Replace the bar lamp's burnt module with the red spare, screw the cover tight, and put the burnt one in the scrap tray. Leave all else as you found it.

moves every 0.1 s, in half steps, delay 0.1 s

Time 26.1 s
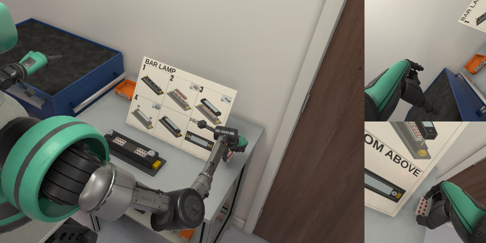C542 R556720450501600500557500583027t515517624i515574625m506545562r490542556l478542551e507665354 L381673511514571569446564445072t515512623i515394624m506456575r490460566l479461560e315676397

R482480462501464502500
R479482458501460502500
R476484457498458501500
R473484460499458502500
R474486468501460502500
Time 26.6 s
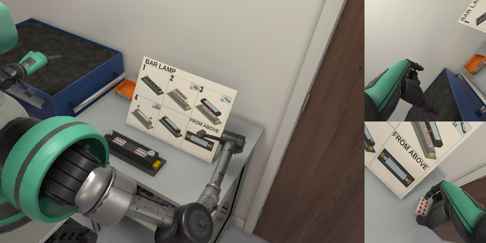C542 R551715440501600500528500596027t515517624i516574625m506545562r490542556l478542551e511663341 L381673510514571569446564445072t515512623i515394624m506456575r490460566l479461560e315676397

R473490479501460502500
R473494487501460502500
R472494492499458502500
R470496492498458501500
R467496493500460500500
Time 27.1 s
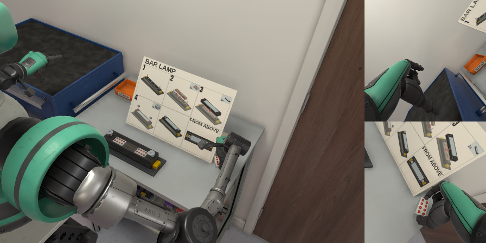C542 R544713436500600500492500600027t514517624i516574625m506545562r490542556l478542551e512660336 L381673510514571569446564445072t515512623i515394624m506456575r490460566l479461560e315676397

R458498494500460500500t503520496r500501500
R448500493501460502500
R440502495501460502500
R438506494499460502500
R440508495498462501500
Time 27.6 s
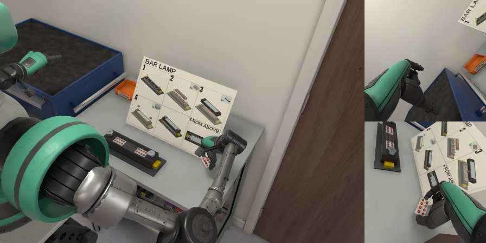C542 R532713434500600501459500591027t516517624i516574625m506545562r490543556l478542551e512660337 L381673510514571569446564445072t515512623i515394624m506456575r490460566l479461560e315676397

R447510497500464500500
R460516498501472502500
R472522498499482502500
R485532498498492501500
R491542499
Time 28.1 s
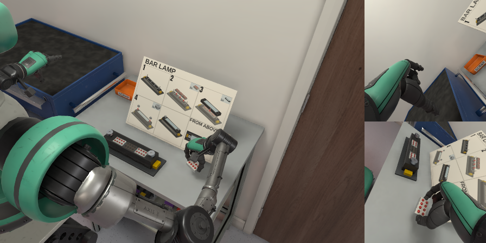C542 R521717434500600500438500578027t516517624i516574625m506545562r490543556l478542551e511662339 L381673510514571569446564445072t515512623i515394624m506456575r490460566l479461560e315676397

R498546499
R500542500
R500524500
Rt500520496
hold
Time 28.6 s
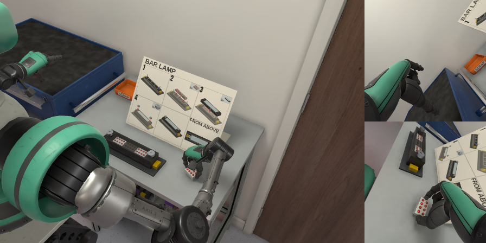C542 R520727433500600499437500578027t516517624i516574625m506545562r490543556l478542551e508665340 L381673510514571569446564445072t515512623i515394624m506456575r490460566l479461560e315676397

hold
R500502500
R500506500
R500510500
R500510500
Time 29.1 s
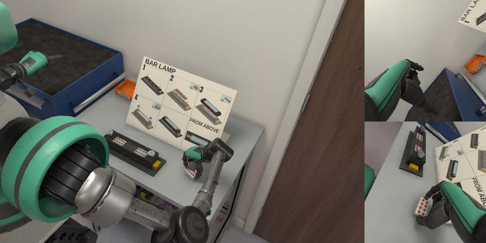C542 R520727433500600500438500578027t515517624i516574625m506545562r490543556l478542551e508665340 L381673510514571569446564445072t515512623i515394624m506456575r490460566l479461560e315676397

R500510500
R500510500
R500510500
R500510500
R500510500
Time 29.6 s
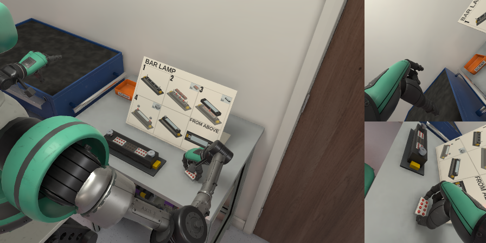C542 R520730434500600500438500578027t515517624i516574625m506545562r490543556l478542551e508666341 L381673510514571569446564445072t515512623i515394624m506456575r490460566l479461560e315676397

R500498500
hold
hold
hold
hold
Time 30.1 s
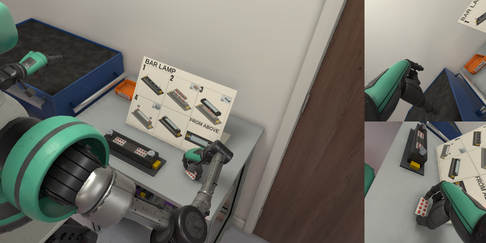C542 R520730434500600500438500578028t515517624i516574625m506545562r490543556l478542551e508666341 L381673511514571569446564445072t515512623i515394624m506456575r490460566l479461560e315676397

hold
Rt501512498i501490498
R500500500t500501500i500499500
Rt500499500i500501500
Rt500498500i500501500
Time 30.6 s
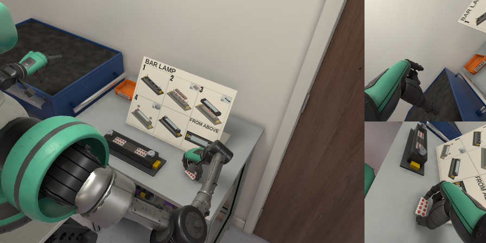C542 R520730434500600500438500578029t515516624i515575625m506545562r490543556l478542551e508666341 L381673510514571569446564445072t515512623i515394624m506456575r490460566l479461560e315676397

Rt500498500i500501500
Rt500498500i500502500
Rt500493500i500508500m500499504r500499502l500499501
Rt500494500i500508500m500498507r500500504l501498505
Rm500498507r500499504l500499504
Rm500500506r500497504l501498504
R500492500m500501505r500498504l501498503
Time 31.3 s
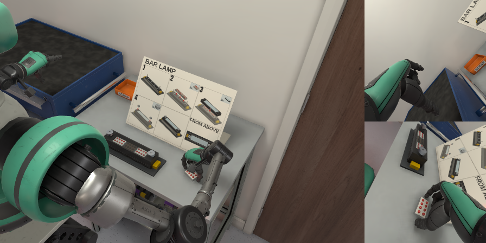C542 R520730434500600500438500578040t514508624i515584625m506543569r490542560l479540555e508666341 L381673510514571569446564445072t515512623i515394624m506456575r490460566l479461560e315676397

R500480500r500499505l501499503
R500468500t500501500
R498460501l500500501
R498452501l500500501
R500442500
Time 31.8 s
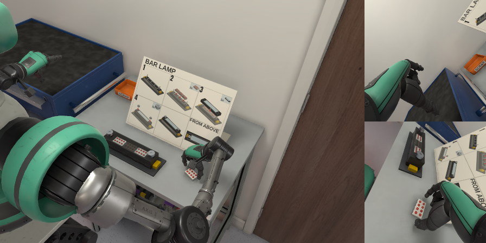C542 R520725434500600500438500578041t515508624i515585625m506544574r490540566l479539558e509665340 L381673510514571569446564445072t515512623i515394624m506456575r490460566l479461560e315676397

R500440500
R500448500
R500464500
R500482500
hold
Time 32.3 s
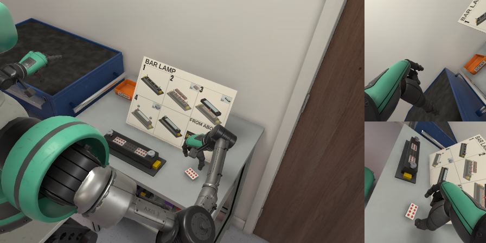C542 R520712434500600500438500578041t515508624i515585625m506544574r490540566l479539559e512661338 L381673510514571569446564445072t515512623i515394624m506456575r490460566l479461560e315676397

hold
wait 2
R494498502500506500500 L508504493497506503500t500497501i500503501m500500499
R489498504500514500500t500501500i499499500 L519510486495512506500t500486504i500513504m500500498r500499498l500500498
R480498504500524500500t501504500i500495500 L530516480492520509500t500498501i500502501m500500499r500499500l500500499
R476498505502532499500t500501500i500498500 L536520474489524512500t500480503i500520503m500500498r500499498l500500499
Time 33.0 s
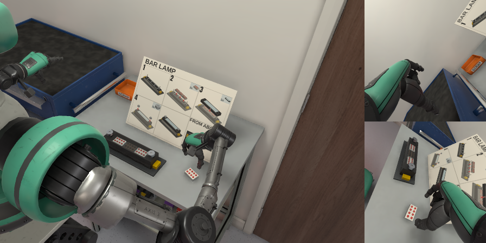C542 R519711434500600499441500581041t515508624i515585625m506544574r490540566l479539559e512661337 L383674509515572567442562447065t515508624i515399625m506456574r490460566l479461559e312674398

R471496507502536499500t500503500i500496500 L543524470488528514500t500502499i500497499m500500501r500500501l500500501
R469496507500538500500t500501500i500501500 L546526467488530514500t500492501i500505501m500501500r500500499l501500500
R469496507500540500500i500501500 L547526469486530515500t501474500i501522500m500500498r500500498l501499498
R471498507500540500500t500501500i500501500 L547528469486530515500t500502499i500494498m500500501r500500501l500500501
R469498507502538499500t500504500i500495500 L549526468490530514500t500509498
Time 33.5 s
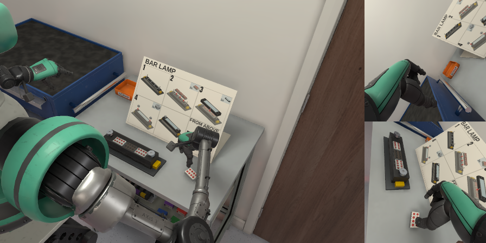C542 R512710435500600499468500595036t515512624i515582625m506544574r490540566l479539559e510662331 L393680501520581555424549457040t515491627i516417629m506457573r490459564l479461558e303663409

R469496507502538499500t500502500i500498500 L548526466493530512500t499500497i499499496
R469496507500540500500t500504500i500496500 L548526466497530511500t500496498i500506498
R469496507500540500500t500499500i500499500 L546526465500530508500t500499500i500501500
R469496507500540500500t500501500i500501500 L548526464502530508500t500505500i500495500
R468496506500538500500i500499500 L548528466502530508500t500501500i500500499
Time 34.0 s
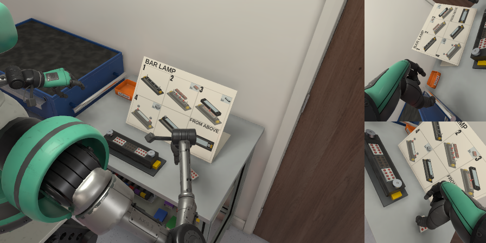C542 R504710437500600500502500600031t515515625i515578625m506544574r490540566l479539559e506666329 L406687492524586546410538476040t515491625i515415626m506457574r490460566l478461560e300653423

R469498507500538500500i500499500 L548528466502530508500i500502499
R469498507500540500500t500502500 L546528467502530508500t500499500
R469498507500540500500t500505499i500495499 L546526467499530509500i500503501e524496545
R469496507500540500500t500502500i500499500 L547524469493528512500t501488499i501515499m500500498r500500498l501500498
R469496507499538498500t500504500i500496500 L546522471486526517500t500499500i500503500m500499500r499500500l501500500
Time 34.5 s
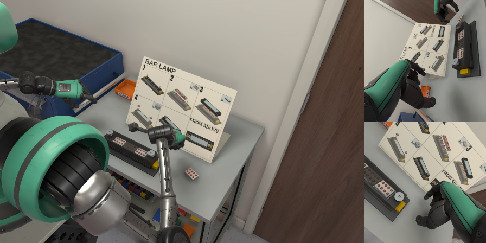C542 R497709439500600500536500593028t515517624i515576625m506544574r490540566l479539559e498674332 L417695484528587541405531501042t515492625i515415625m506457574r490460566l478461560e303649435

R469496507499538498500t500499500i500501500 L544522472481526520500t500497500i500502500m500500501
R469496507500540500500t500505500i500495500 L544522472479526521500t500497500i500503500m500500501
R469498507500540500500t499500500i500499500 L546520473478526523500t501483498i502518497m500500498r500500498l500499498
R469498507500538500500t500505499i500495499r500500499 L546520473478526523500t500498500i500502500m500500499r501500500l500500499
R471498507499538498500t500499500i500501500r500500501 L544520474478526523500t500495499i500504500
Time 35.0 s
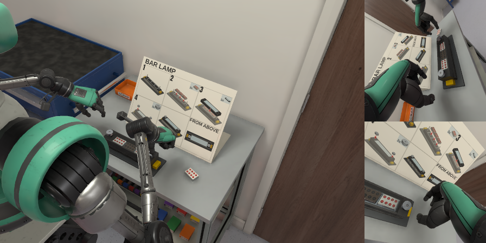C542 R489708441500600501566500576022t515521624i515572625m506544574r490540566l479539559e488682340 L428701476519596522403515519024t516481624i516429625m506456574r489460566l479461559e317657444

R471496507499536498500t500499500 L542522474480524523500t499503500i498494501m500500501r500500501l500500501
R473496506500534500500t500499501i500501501r500500501e468510539 L539518476481522520500t499499500i499498500m500500501
R478498505500528500500 L531514480484518517500
R484498503500520500500 L523510487489512512500
L512506492495506506500
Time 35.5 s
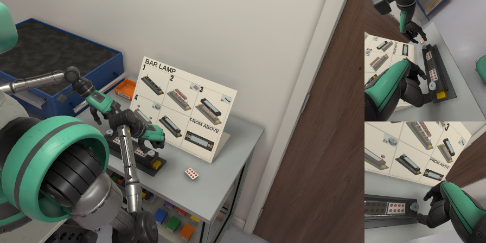C542 R482707443500600501585499552022t515521625i515573626m506544574r490540567l479539559e480685349 L437706469503600502407502537022t515479624i515427625m506456574r490460566l478461559e337664451

L503502497499502502500
hold
R500498500500500500500
hold
R503508503498502501500 L501508502
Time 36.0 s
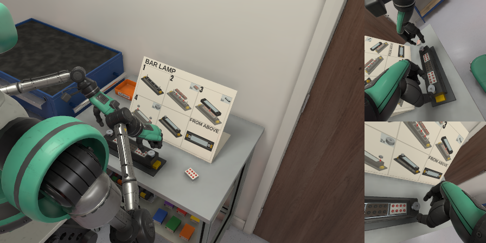C542 R481707443500600501587499549022t515521625i515572626m506544574r490540567l479539559e478686351 L439707468500600500408500540022t515479624i515427625m506456574r490460566l478461559e340664452

R507522508 L502522506500498500500
R508532512 L502532508
R505530509 L502530508
R501526504 L501526504
R500524500 L502524499
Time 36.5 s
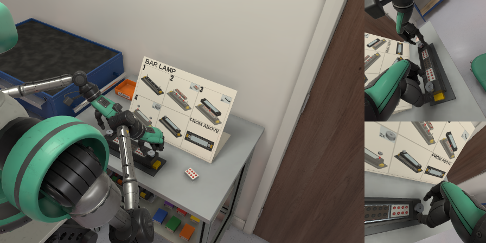C542 R482713445500600499588500548022t515521625i515572626m506544574r490540567l479539559e477686351 L439713470500600500408500539022t515479624i515427625m506456574r490460566l478461559e341666451

R500520500 L499520498
hold
R500502500
hold
Rt500506500i500494500 Lt500496500i500504500
hold
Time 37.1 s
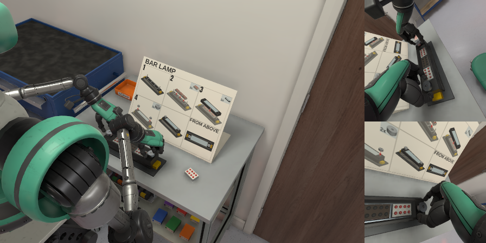C542 R482716445500600500588500548022t515521625i515572626m506544574r490540567l479539559e477686350 L439716470500600500408500539022t515479624i515427625m506456574r490460566l478461559e341667451

Rt500506500i500494500 Lt500496500
Rt500506500i500494500 Lt500497500i500503500
Rt500501500i500494500 Lt500497500i500503500
Ri500493499 Lt500497500i500503500
Rt501509497i501491497r500500499 Lt500497500i500503500
